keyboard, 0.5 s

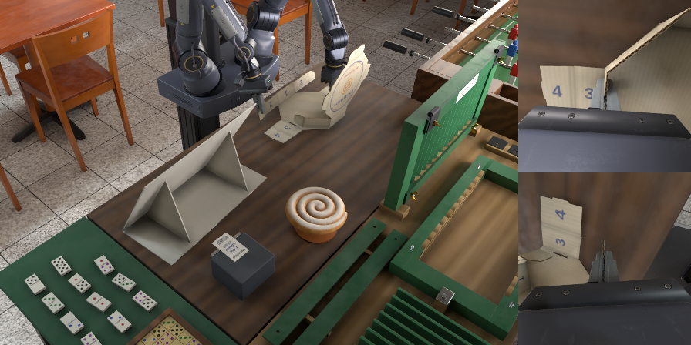R 6 1008 1423, 23 95 -20, -89 29 35, 2. L 281 1031 1551, 7 100 -6, -65 0 -76, 2. Base. Camera 1046, 0 68 74, 100 0 0

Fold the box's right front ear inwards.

R> d50 r10 s11 k10 q55 j13 x1 L> x2
